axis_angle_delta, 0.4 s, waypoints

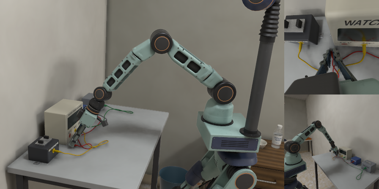R 701 8 29, 48 2 -88, 5 -100 0, 10. Base. Camera 451 1368 727, -4 -95 -31, -100 3 6

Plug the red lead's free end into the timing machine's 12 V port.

position: 0.1 0.1 -0.8; rotation: 0.63 -0.39 0.67 0.3; gripper: 2.5
